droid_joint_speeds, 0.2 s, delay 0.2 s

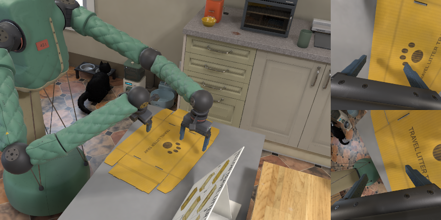R joints 53 38 -48 106 -91 99 -16, 723 -119 75, -19 40 -90, 94 -19 -29, 100. L joints 75 1 -64 50 -115 99 -55, 979 -117 59, -5 -4 -100, -99 16 4, 100. Torso joints 590. Camera 1305 -1240 1010, -31 76 -57, 91 42 6

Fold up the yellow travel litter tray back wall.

[0.00, 0.02, -0.09, 0.08, -0.33, -0.13, -0.21, 0.09, 0.02, -0.06, -0.06, -0.10, -0.04, 0.00, -0.05, 0.09, 0.000]
